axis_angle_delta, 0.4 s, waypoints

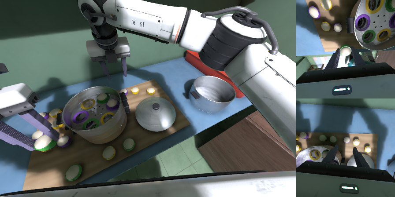R 540 113 205, 28 8 -96, 26 -97 -1, 62. L 263 300 183, -19 -9 -98, 43 -90 0, 47. Base. Head -4 50. Camera 147 -5 490, 64 -4 -77, -7 -100 0

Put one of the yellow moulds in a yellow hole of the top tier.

right position: 5.2 -5.2 -9.0; rotation: -0.23 0.70 -0.68 5.8
left position: 5.5 -7.0 4.0; rotation: -0.10 0.06 -0.99 4.1; gripper: 4.1
base: 0.0 0.0 0.0
